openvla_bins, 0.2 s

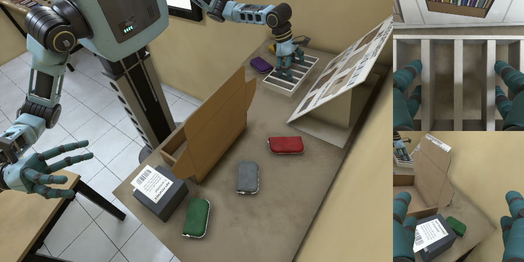R -268 79 482, 99 -13 7, 12 48 -87, 112, tips 19 -66 131, 19 66 131, -19 66 131, -19 -66 131. L 391 -247 888, 44 75 50, -66 65 -38, 85, tips 19 50 132, 19 -51 132, -19 -51 132, -19 50 131. Base. Camera 659, -16 -61 -78

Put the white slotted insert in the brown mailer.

128 128 128 128 128 128 255 128 128 128 128 128 128 128 128 128 128 128 128 97 130 115 128 136 143 159 128 128 128 128 128 128 128 128 128 128 128 128 128 128 128
